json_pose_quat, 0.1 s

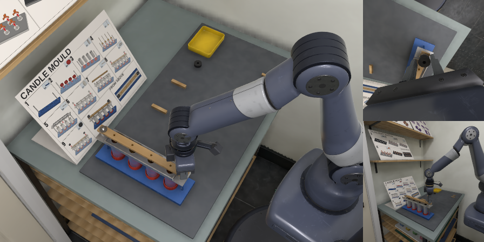R 410 227 160, 0 0 -100, -71 70 0, 37. Base. Camera 102 642 1166, 34 -44 -83, -79 -62 1
{"arm": {"position": [0.410, 0.227, 0.160], "rotation": [0.001, -0.385, 0.923, 0.000], "gripper": 0.037}, "base": [0.000, 0.000, 0.000]}

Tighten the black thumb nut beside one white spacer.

{"arm": {"position": [0.410, 0.228, 0.160], "rotation": [0.000, -0.591, 0.807, 0.000]}}
